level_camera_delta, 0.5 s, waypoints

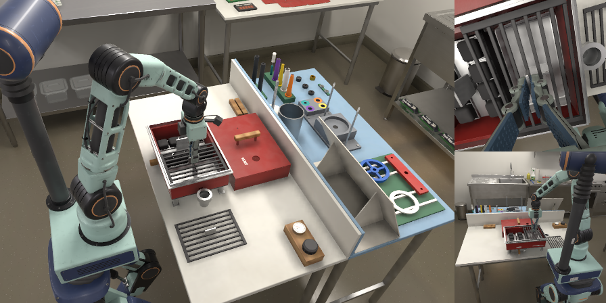R -60 982 962, 0 100 0, 37 0 -93, 5. Base. Camera 1940, 4 70 71, 100 -6 0

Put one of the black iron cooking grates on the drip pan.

R500500500500500500517 B500500500
